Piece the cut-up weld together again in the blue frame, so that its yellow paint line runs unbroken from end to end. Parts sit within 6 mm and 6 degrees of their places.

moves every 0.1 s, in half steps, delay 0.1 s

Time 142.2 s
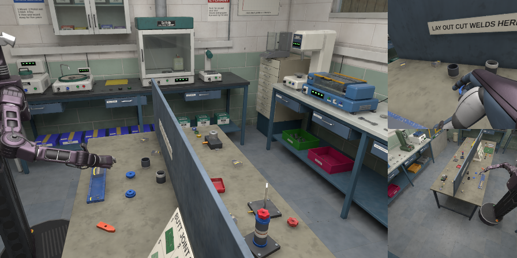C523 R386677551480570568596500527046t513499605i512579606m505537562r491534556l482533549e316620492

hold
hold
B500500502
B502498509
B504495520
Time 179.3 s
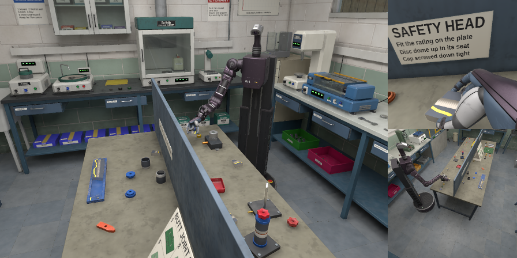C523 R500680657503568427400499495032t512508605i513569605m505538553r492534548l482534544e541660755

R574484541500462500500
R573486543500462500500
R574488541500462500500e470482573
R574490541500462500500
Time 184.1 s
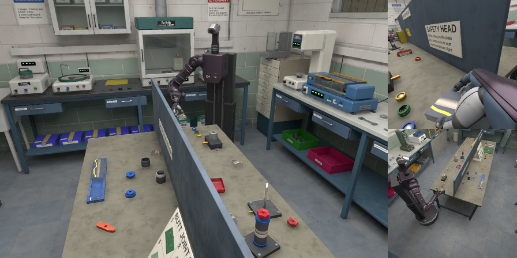C523 R468677726555568452434500425032t513508605i513569605m505538553r492536547l482535543e444648833

B507444503
B507446503
B507450503
B506456503
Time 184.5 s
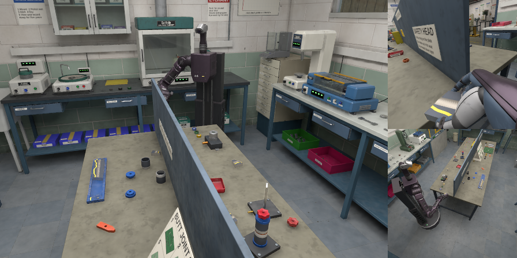C523 R445677733555568452435500424032t513508605i513569605m505538553r492536547l482535543e422648839

B505464502
B504473501
B503483501
B501492501
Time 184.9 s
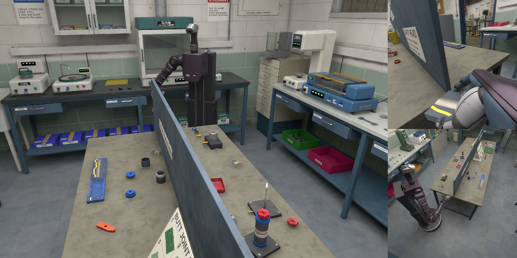C523 R432677737556568452435500424032t513508605i513569605m505538553r492536547l482535543e410648842

B501497501
B502496502
B504492503
B506487505
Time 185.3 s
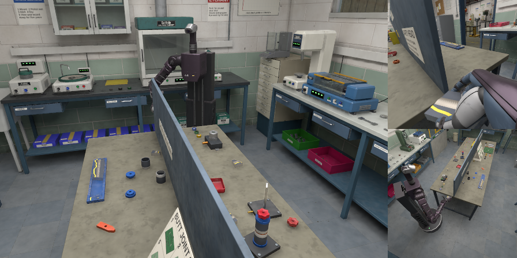C523 R431677737556568453435500424032t513508605i513569605m505538553r492536547l482535543e408648842

B508483507
B509480508
B511477509
B513474511
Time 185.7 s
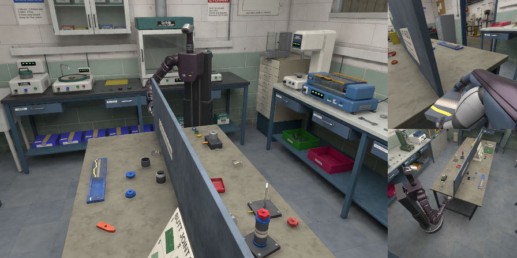C523 R423677735557568454437500422032t513508605i513569605m505538553r492536547l482535543e398648840

B515470513
B516467514
B518463515
B519461516
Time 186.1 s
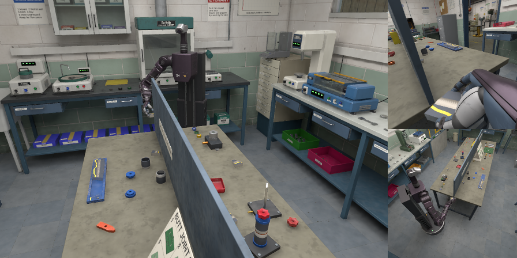C523 R413677732558568456440500420032t513508605i513569605m505538553r492536547l482535543e382648835

B521458518
B522456519
B524452520
B525450521
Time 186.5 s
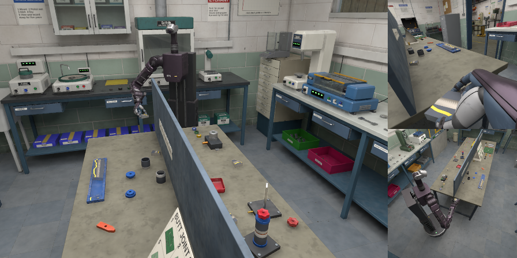C523 R397677726561568459444500417032t513508605i513569605m505538553r492536547l482535543e360648827

B526448522
B526447523
B527444523
B529442524
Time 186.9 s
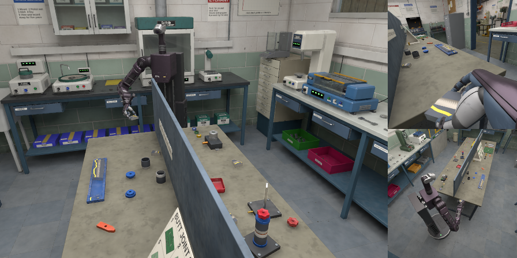C523 R378677718563568463450500413032t513508605i513569605m505538553r492536547l482535543e334648816

Rt501521497i502480497 B530441525
B531440526
B531438526
B532437526
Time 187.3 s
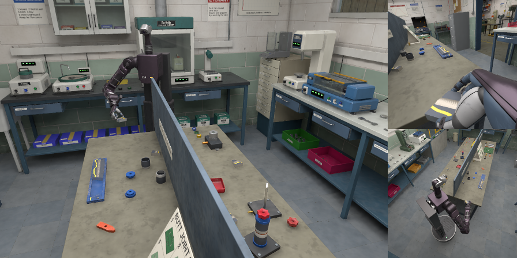C523 R358677707566568468457500410032t512508605i513569605m505538553r492536547l482535543e306648801

B532436527
B532436527
B533435528
B533435528
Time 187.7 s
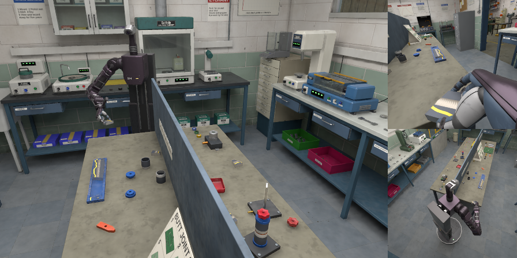C523 R337677694568568474464500407032t511508605i513569605m505538553r492536547l482535543e278648784

B533435527
B532436527
B533435527
B532437527
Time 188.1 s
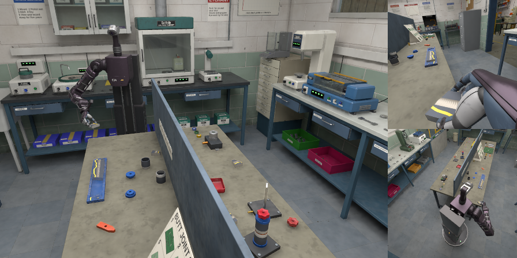C523 R317677679570568479472500404032t511508605i513569605m505538553r492536547l482535543e250648764

B532437526
Rt504521497 B531438526
B530440526
B529442525
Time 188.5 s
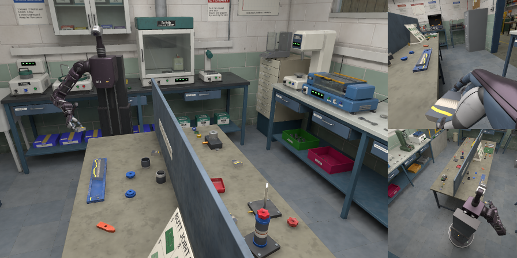C523 R298677663572568485480500402032t512508605i513569605m505538553r492536547l482535543e226648742

B529443524
B528444523
B526447522
B525449522
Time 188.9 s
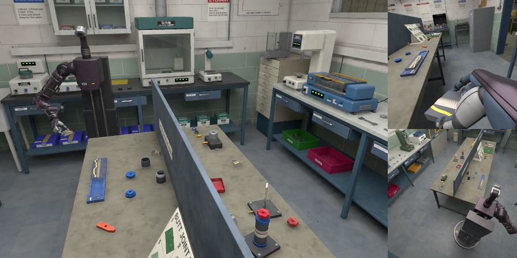C523 R283677648573568490487500401032t513508605i513569605m505538553r492536547l482535543e206648722

B524451521
B523454519
B522457518
B520460517
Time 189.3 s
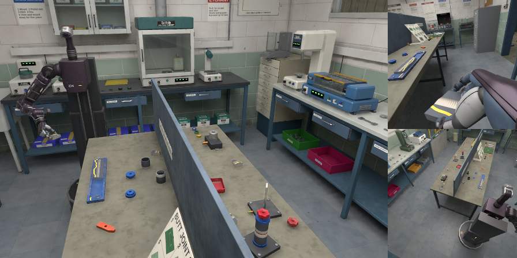C523 R271677634573568495493500400032t513508605i513569605m505538553r492536547l482535543e190648703

B518462516
B517465514
B516468513
B514472512
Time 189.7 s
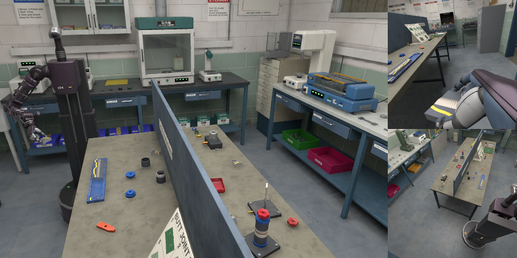C523 R262677622573568498498500400032t513508605i513569605m505538553r492536547l482535543e178648689

B512475511
B510479509
B508482507
B506486506
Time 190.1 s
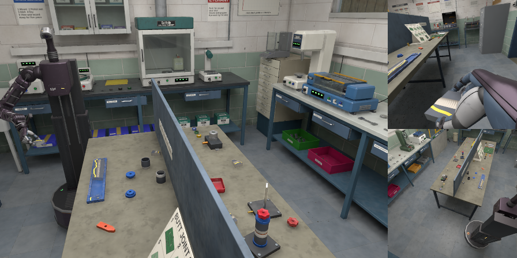C523 R257677615573568500501500400032t513508605i513569605m505538553r492536547l482535543e172648680

B505489505
B504494503
B502497501
B502497503
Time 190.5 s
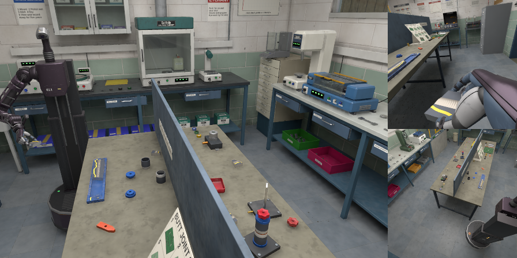C523 R255677612573568501502500400032t513508605i513569605m505538553r492536547l482535543e169648676

B506494509
B512489517
B518483525
B524478533
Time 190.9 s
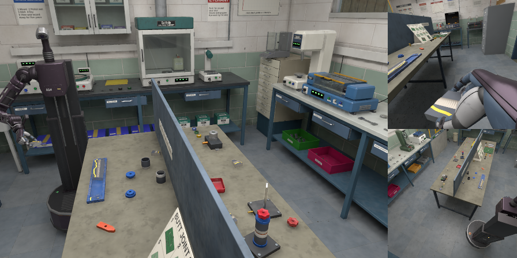C523 R257677609573568503505499400032t513508605i513569605m505538553r492536547l482535543e169648667

B529473541
B534469548
B538465553
B541463557
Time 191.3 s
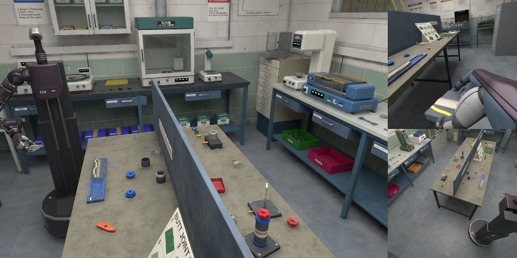C523 R264677594572568513518500402032t513508605i513569605m505538553r492536547l482535543e170648638

B545460562
B549457568
B551455571
B553454573
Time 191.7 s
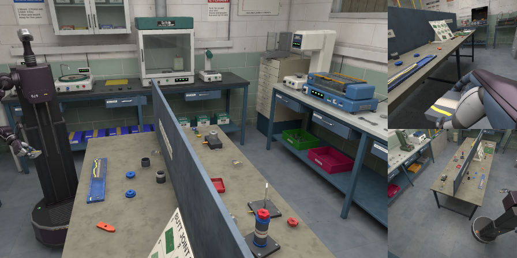C523 R279677574568568527537500407032t513508605i513569605m505538553r492536547l482535543e178648598

B554454574
B555453575
B554453574
B554453574
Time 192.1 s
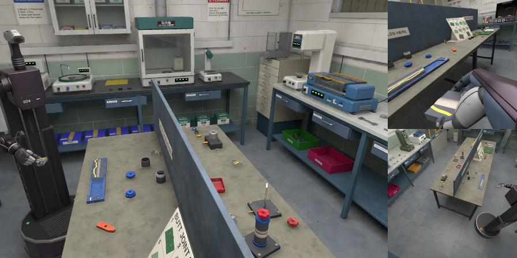C523 R301677554561568541556500417032t513508605i513569605m505538553r492536547l482535543e197648556

B553454573
B551456570
B547459565
B544461561
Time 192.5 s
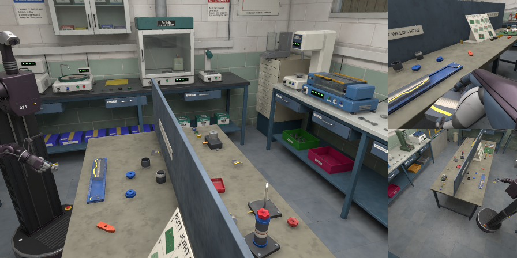C523 R325677541550568553573500431032t513508605i513569605m505538553r492536547l482535543e222648521

B540464557
B536468550
B532471544
B526475537
